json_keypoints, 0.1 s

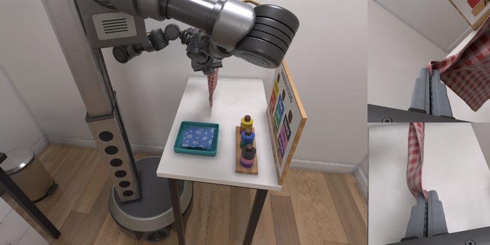R 379 -77 1028, 39 56 -73, 91 -37 21, 2. L 439 101 1050, 87 -29 -40, -49 -31 -81, 2. Base. Camera 122 -893 1451, 11 77 -63, 98 -19 -6
{"right": {"points": [331.9, -145.0, 1115.1, 369.1, -73.2, 1025.7, 388.9, -81.2, 1030.2]}, "left": {"points": [335.4, 136.1, 1098.2, 434.1, 97.6, 1040.7, 444.7, 104.5, 1058.5]}, "base": [0.0, 0.0, 0.000]}

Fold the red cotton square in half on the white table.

{"right": {"points": [331.8, -144.7, 1115.0, 369.8, -73.3, 1025.8, 388.0, -80.6, 1029.9]}, "left": {"points": [335.5, 136.4, 1098.2, 434.0, 97.9, 1040.6, 445.0, 105.0, 1058.9]}}
